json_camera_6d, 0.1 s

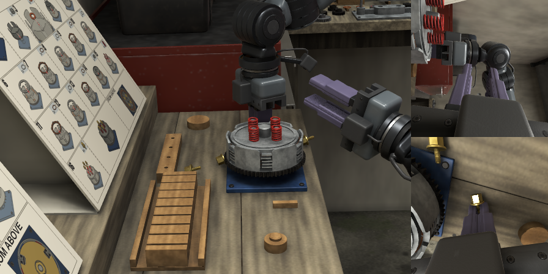R 98 4 1124, 5 92 39, -41 -34 84, 4. L 172 -69 971, -70 -49 52, 15 -81 -56, 25. Base. Camera 468, -5 -92 -40
{"right": {"position": [0.098, 0.004, 1.124], "rotation": [-0.909, 0.204, -0.364, -0.414, -0.340, 0.844], "gripper": 0.004}, "left": {"position": [0.172, -0.069, 0.971], "rotation": [-0.700, 0.315, -0.640, 0.146, -0.815, -0.561], "gripper": 0.025}, "base": [0.000, 0.000, 0.000]}

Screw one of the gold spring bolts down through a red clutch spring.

{"right": {"position": [0.097, -0.007, 1.119], "rotation": [-0.909, 0.204, -0.364, -0.414, -0.340, 0.844], "gripper": 0.000}, "left": {"position": [0.172, -0.069, 0.971], "rotation": [-0.700, 0.316, -0.640, 0.146, -0.815, -0.561], "gripper": 0.025}, "base": [0.000, 0.000, 0.000]}
